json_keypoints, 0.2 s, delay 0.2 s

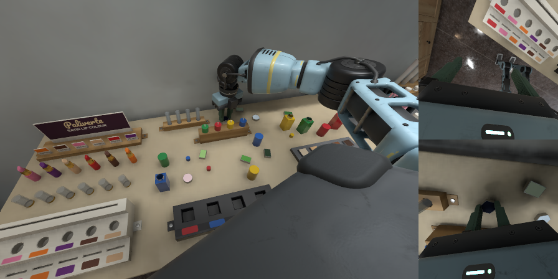R 592 -369 798, 1 1 -100, -2 -100 -1, 28. L 335 369 978, 0 0 -100, 0 -100 0, 110. Base. Head -32 50. Camera 195 -41 1257, 55 -34 -77, -53 -85 0
{"right": {"points": [590.7, -369.8, 918.3, 592.3, -344.7, 798.5, 591.5, -393.1, 798.1]}, "left": {"points": [334.8, 369.5, 1098.0, 334.9, 304.5, 978.0, 334.8, 434.5, 977.9]}, "base": [0.0, 0.0, 0.000], "head": [-0.559, 0.872]}

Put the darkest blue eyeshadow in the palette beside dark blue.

{"right": {"points": [588.7, -370.9, 938.1, 590.3, -347.1, 818.3, 589.6, -392.9, 817.9]}}
